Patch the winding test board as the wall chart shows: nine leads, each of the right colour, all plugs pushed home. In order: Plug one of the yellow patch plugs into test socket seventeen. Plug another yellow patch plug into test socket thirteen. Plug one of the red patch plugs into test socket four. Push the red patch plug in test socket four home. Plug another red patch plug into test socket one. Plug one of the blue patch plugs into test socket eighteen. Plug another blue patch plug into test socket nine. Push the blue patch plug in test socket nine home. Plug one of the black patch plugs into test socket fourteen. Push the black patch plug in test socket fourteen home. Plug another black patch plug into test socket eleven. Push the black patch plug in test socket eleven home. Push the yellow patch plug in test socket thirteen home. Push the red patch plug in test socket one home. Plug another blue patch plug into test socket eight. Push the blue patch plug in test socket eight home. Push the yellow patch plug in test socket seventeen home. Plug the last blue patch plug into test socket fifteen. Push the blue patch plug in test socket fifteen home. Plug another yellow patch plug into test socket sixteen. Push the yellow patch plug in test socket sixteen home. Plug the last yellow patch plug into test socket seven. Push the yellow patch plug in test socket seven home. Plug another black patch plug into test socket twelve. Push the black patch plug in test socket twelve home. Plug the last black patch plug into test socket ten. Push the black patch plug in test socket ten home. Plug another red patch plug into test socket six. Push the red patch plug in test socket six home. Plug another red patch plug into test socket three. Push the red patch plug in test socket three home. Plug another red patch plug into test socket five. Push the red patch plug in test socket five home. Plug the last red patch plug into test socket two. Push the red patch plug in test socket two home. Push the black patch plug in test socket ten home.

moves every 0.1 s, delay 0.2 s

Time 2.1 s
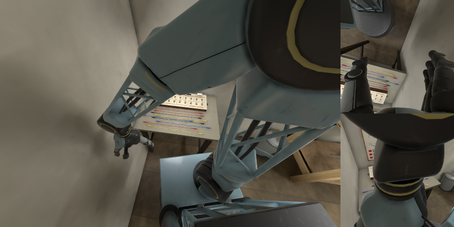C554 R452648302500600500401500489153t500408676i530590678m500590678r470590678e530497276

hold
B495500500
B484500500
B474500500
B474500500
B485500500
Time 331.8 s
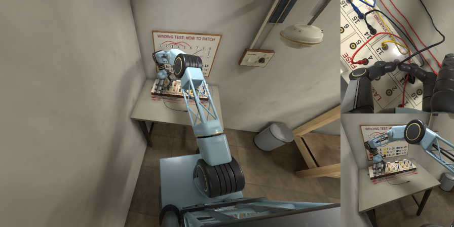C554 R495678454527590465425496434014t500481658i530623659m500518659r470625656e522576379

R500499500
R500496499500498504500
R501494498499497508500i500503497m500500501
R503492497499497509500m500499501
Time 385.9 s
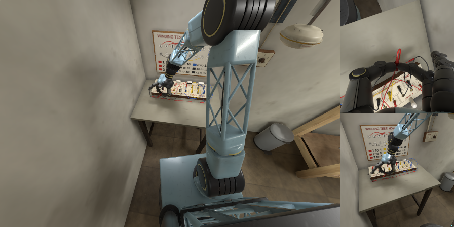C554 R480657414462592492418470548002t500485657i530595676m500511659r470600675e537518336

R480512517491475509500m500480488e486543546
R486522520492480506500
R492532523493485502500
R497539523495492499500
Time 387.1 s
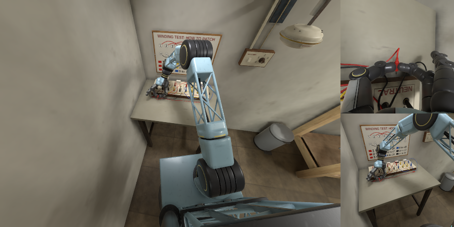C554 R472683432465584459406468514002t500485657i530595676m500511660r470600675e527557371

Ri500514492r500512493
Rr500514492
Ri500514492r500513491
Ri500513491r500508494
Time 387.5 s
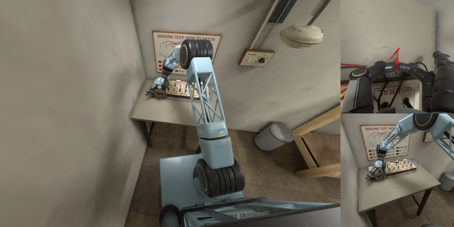C554 R472683432465584459406468514002t500485657i530605671m500511660r470610669e527557371

Ri500513491
Ri500512490
Ri500509492r500505496
Rr500505496
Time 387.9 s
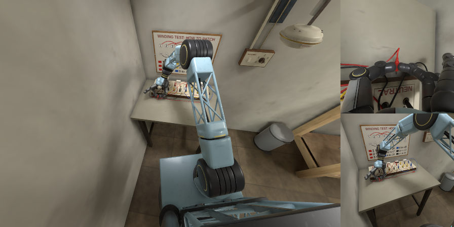C554 R472683432465584459406468514002t500485657i530622659m500511660r470616664e527557371

hold
hold
R502500507500500499500
R503500513501500499500
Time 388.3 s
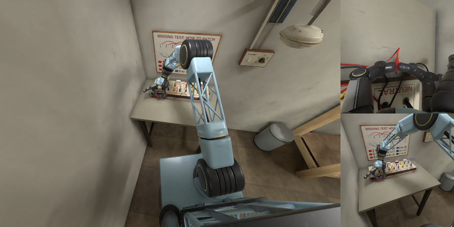C554 R472683432465584459406468514002t500485657i530626655m500511660r470621661e527557371

R504497514503501501500
R505493510505502503500
R505491509507503504500
R505492510509504503500
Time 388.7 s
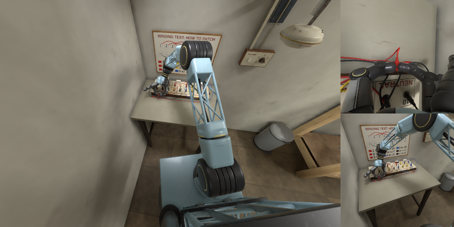C554 R474682437463585464407465514003t500485658i530626655m500511661r470621660e529558372

R504494509512505501500
R503496507515505500500e501472481
R502497505516506499500
R502497503515506498500
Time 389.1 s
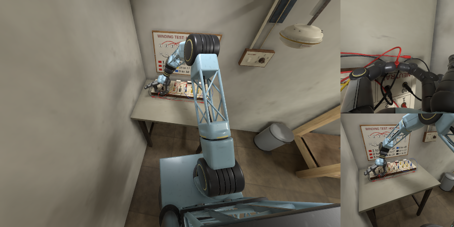C554 R475680440459589479409462514003t500485658i530626655m500511661r470621660e531549366

R502497502513505498500
R501497502511505498500
R501498502507503499500
hold
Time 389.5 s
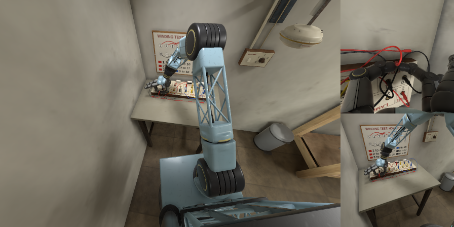C554 R475679441461592499409461514003t500485658i530626655m500511661r470621660e531539359

hold
hold
R502492495501500499500
R503483489502499499500
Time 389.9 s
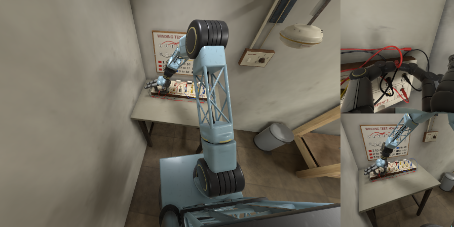C554 R475679441461592502409461514003t500485658i530626655m500511661r470621660e531538358

R503474486501490499500
R504473488499479500500
R504475494497469501500
R503478496495463502500
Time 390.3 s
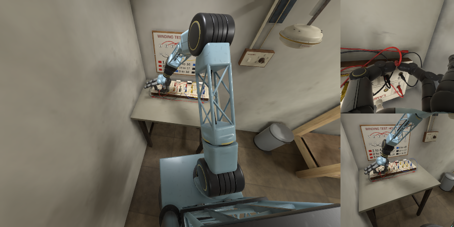C554 R477669436462592498408462499003t500485658i530626655m500511661r470621660e534532353

R502480498494460501500e502523521
R502481500494459500500e494527523
R503483503494459499500e489531524
R507487508495458497500e484535525
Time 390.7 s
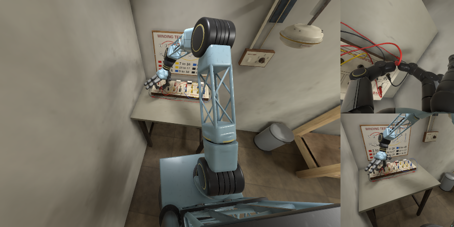C554 R478659435472591469427459446003t500485658i530626655m500511661r470621660e536540360

R509492513496456496500e479538524
R510495516498455495500e474537520
R512497519500455495500e473531514
R512497519501456495500
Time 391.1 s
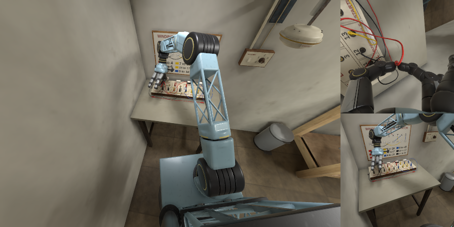C554 R482656439497590457466459415003t500485658i530626655m500511661r470621660e528554369

R512497519502456495500
R512498520503458495500
R511502526510466494500
R512509534517474494500e504488494
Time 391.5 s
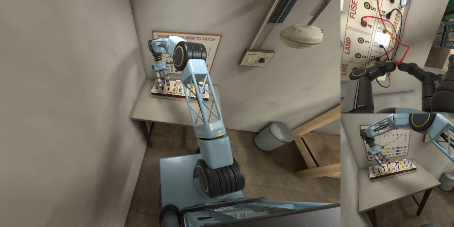C554 R488654448527591468523462411003t500485658i530626655m500511661r470621660e520560371

R509518534522482496500e512484493
R506526531524487500500
R502526520519491503500
R501521510513494504500
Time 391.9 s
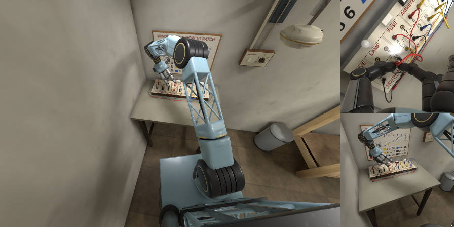C554 R492663464536593508549488414003t500485658i530626655m500511661r470621660e522554368

R502513504
hold
R500500500501500501500
hold
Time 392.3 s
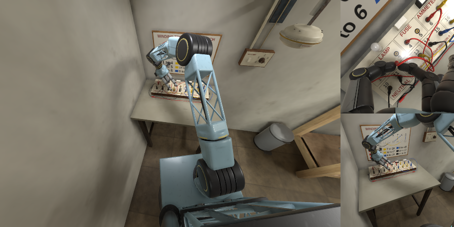C554 R493668466533593516552496415003t500485658i530626655m500511661r470621660e524551366

hold
R507504504501500498500
R513508508502500496500
R513514507501500496500
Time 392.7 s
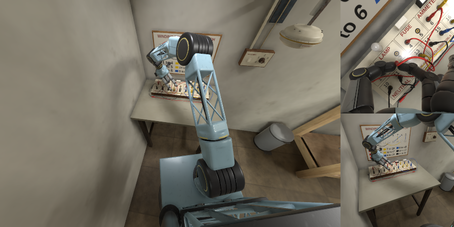C554 R494668467533593517552497415003t500485658i530626655m500511661r470621660e524551366

R508518504501500497500
R504517502
R501514501
R500509500
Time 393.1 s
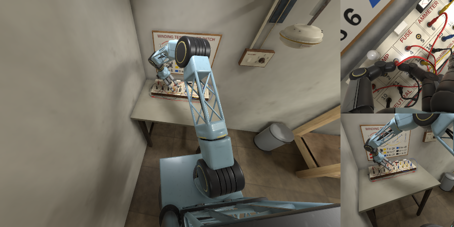C554 R498675469537591518552496415003t500485658i530626655m500511661r470621660e523555368

R500507499
R500505500
hold
R500502500
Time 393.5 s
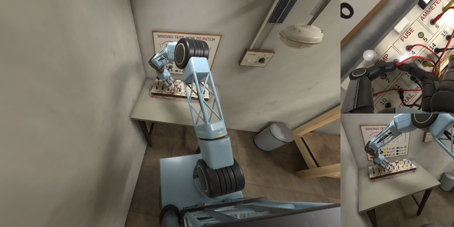C554 R498678469537591518552496415003t500485658i530626655m500511661r470623659e522557369

hold
hold
hold
R500505500
R500508500
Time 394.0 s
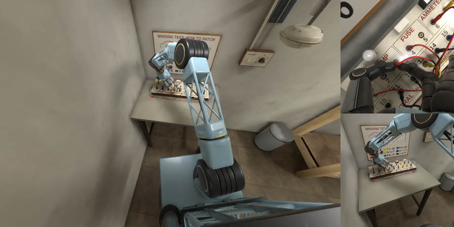C554 R498678469537591518552496415003t500485658i530626655m500511661r470623659e522557369

hold
hold
hold
R500502500t500502499i500499502m500489493r500503497
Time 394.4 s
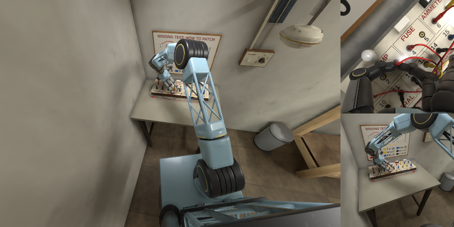C554 R498679469537591518552496415003t500485658i530626655m500511661r470622659e522557370

R500500500t500497500m500505499
Rt500493500m500510499r500504496
Rt500493500m500512499r500505495
R500499500t500496500m500506501r500506494
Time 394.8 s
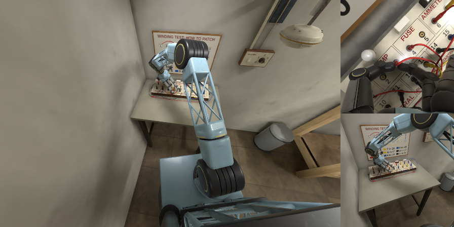C554 R498679469537591518552496415012t500481658i530625657m500516659r470623659e522557369

Rt500499500m500501501r500506494
R500497500498498500500m500498501r500505494
R501495500495497500500r500505494
R503494501494496499500r500501499
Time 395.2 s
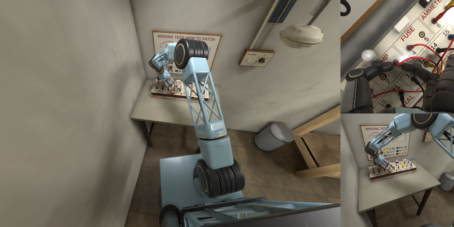C554 R498678469537591517554494416018t500479658i530625657m500519660r470625657e523557370

R503494501494496499500r500500499e507507506
R501494500494496499500e517511510
R502494501495497499500r500503497e525516514
R503497502497499499500r500503497e519513510
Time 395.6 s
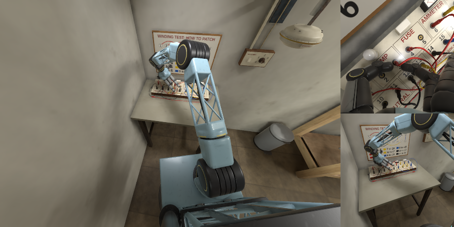C554 R498676469537592512558487420017t500479658i530625657m500519660r470621660e527560372

Rr500503497
Rr500503497
Rr500503497
Rr500503497
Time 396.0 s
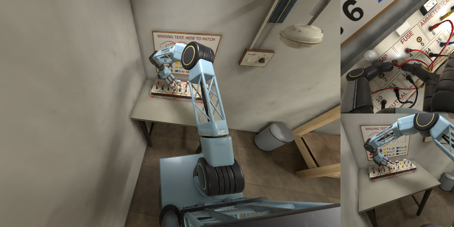C554 R499675469538592510559484421017t500479658i530625657m500519660r470620661e531563375

hold
Rt500504500m500496500r500505495
Rt500505500m500495500
Rt500505500m500495500
Rt500504500m500495500
Rt500504500m500495500
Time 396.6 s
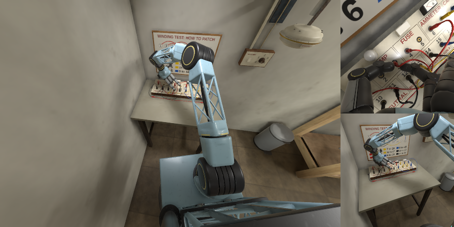C554 R499675469538592510559484421008t500483658i530625657m500514660r470619662e531563375

Rt500499500m500495500
Rt500502498m500495497r500505495
R500500499t500509495i500496503m500486492r500502498
Rt500515491i500493506m500480486r500498501
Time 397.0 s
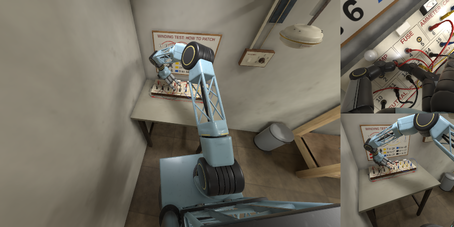C554 R499675469538592510559484421004t500483659i530625657m500511661r470619662e531563375

Rt500516491i500493506m500478485r500495504
Rt500516490i500492506m500478485r500495504
Ri500492506m500478485r500496502
R501502499t500517489i500492506r500497502
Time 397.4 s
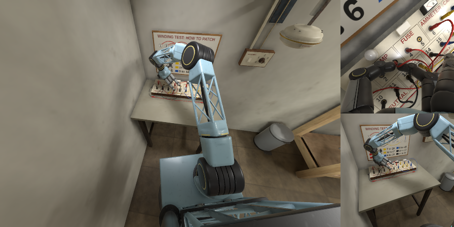C554 R499675469538592510559484421002t500484659i530617664m500509660r470612668e531563375

R501504499i500492505
R501507499i500492505r500494504
R502509499i500493504r500495503
R502511499i500493504r500497502
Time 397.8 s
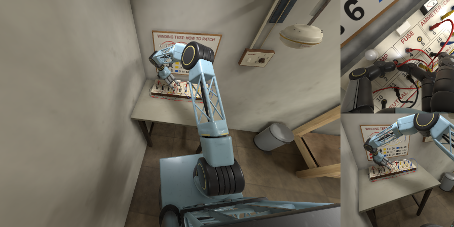C554 R498675470538592510559485420002t500484659i530606671m500509659r470607671e531563375

R502513499i500494503r500498501
R501513499
Rt500517490i500496502
Ri500496501r500496502
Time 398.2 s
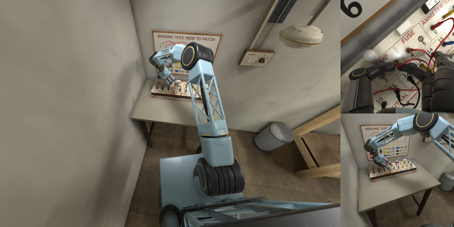C554 R498677470538592510559485420003t500484659i530599674m500509659r470606671e531564376

hold
Ri500497501r500496502
Rr500495502
hold
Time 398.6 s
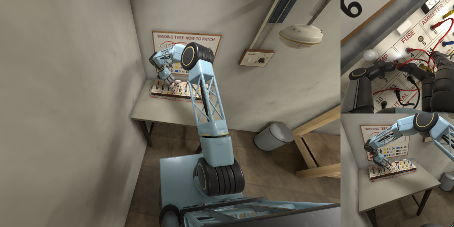C554 R498677470538592510559485420003t500484659i530595676m500509659r470604672e531564376

R502506499t500514492i500504498m500482489r500501500
R501501499t500504496i500515492m500495496r500512493
R501499499t500496499i500522487m500508500r500516489
Rt500493499i500520487m500512501r500518486
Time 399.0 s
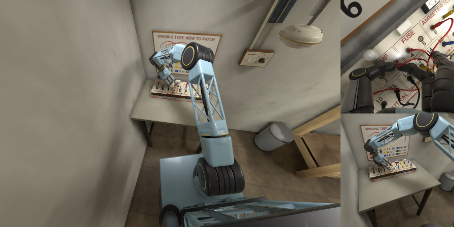C554 R499677469538592510559484421003t500483658i530604672m500509659r470609669e531564375

Rt500493500i500515489m500513502r500515488
Rt500495500i500510492m500507501r500508493
R499495501503500502500t500498500m500502500
R497488500508500506500m500499500
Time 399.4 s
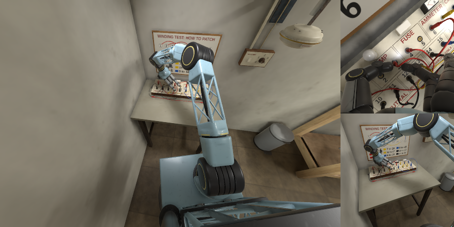C554 R499676469538592510559484421021t500477658i530622659m500521660r470625657e531564375

R496478500513502510500
R493472500515504512500t500501500
R490462504512507513500
R486451508507508514500r500500501
